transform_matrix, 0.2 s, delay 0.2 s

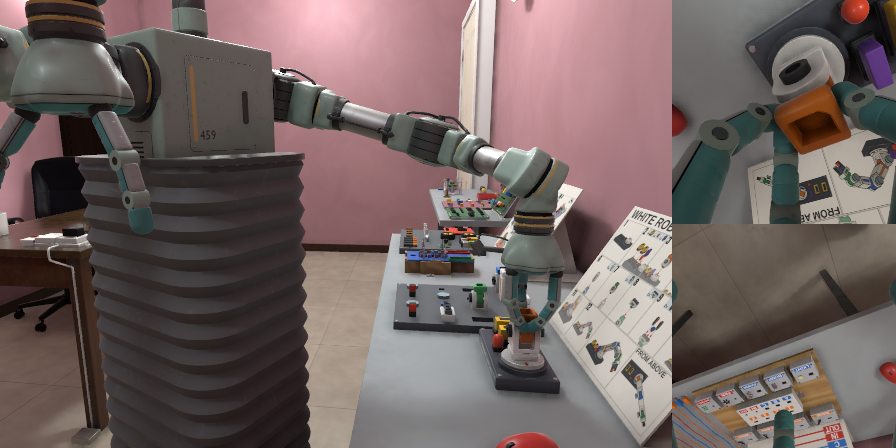R 329 -381 349, 0 0 -100, 49 87 0, 142, tips 0 -82 147, 71 41 147, -71 41 147. L 617 157 110, 2 -6 -100, -42 90 -6, 19, tips 0 42 146, 5 -1 147, -5 -1 147. Base. Camera 763 -602 413, -56 81 -18, 82 57 -2
right matrix: -0.871 0.491 -0.003 0.329 0.491 0.871 0.002 -0.381 0.004 0.001 -1.000 0.349; gripper: 0.142; thumb: 0.000 -0.082 0.147; index: 0.071 0.041 0.147; middle: -0.071 0.041 0.147
left matrix: -0.907 -0.421 0.018 0.617 -0.421 0.905 -0.063 0.157 0.011 -0.065 -0.998 0.110; gripper: 0.019; thumb: 0.000 0.042 0.146; index: 0.005 -0.001 0.147; middle: -0.005 -0.001 0.147
base: 0.000 0.000 0.000

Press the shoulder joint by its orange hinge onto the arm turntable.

left matrix: -0.907 -0.421 0.018 0.616 -0.421 0.905 -0.064 0.158 0.011 -0.066 -0.998 0.102; gripper: 0.039; thumb: 0.000 0.014 0.137; index: -0.029 0.016 0.115; middle: 0.030 0.017 0.115
